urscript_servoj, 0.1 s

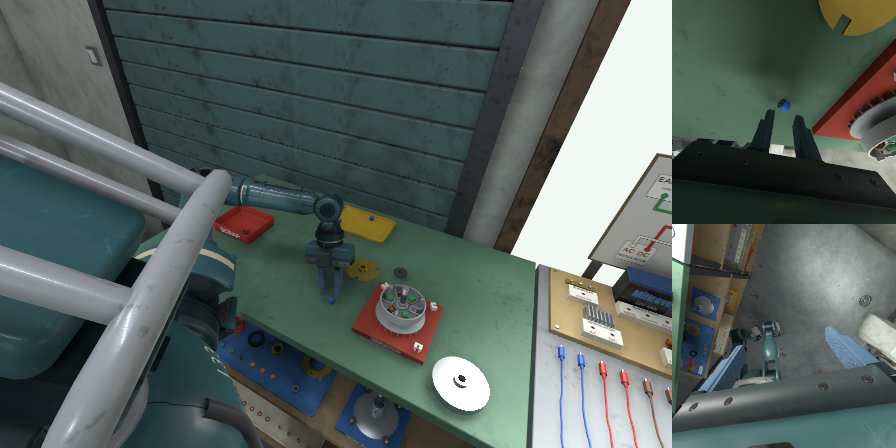R joints -15 133 38 94 -46 101 -151, 384 -317 322, 0 0 -100, 0 -100 0, 110. L joints 83 98 -87 118 111 -80 76, 311 378 42, -2 -38 -93, 85 -49 18, 27. Torso joints 334. Base. Camera 202 -155 633, 17 80 -58, 98 -18 4
servoj([-0.2582, 2.3253, 0.6702, 1.6426, -0.8103, 1.7612, -2.6332]) # right
rq_move(0) # right
servoj([1.4533, 1.7140, -1.5142, 2.0587, 1.9317, -1.4029, 1.3178]) # left
rq_move(194) # left
set_torso([0.334])
set_base([0.000, 0.000, 0.0000])

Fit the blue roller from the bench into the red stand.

servoj([1.4540, 1.6859, -1.4877, 2.0909, 1.8571, -1.4490, 1.2627]) # left
set_base([0.000, 0.000, 0.0003])
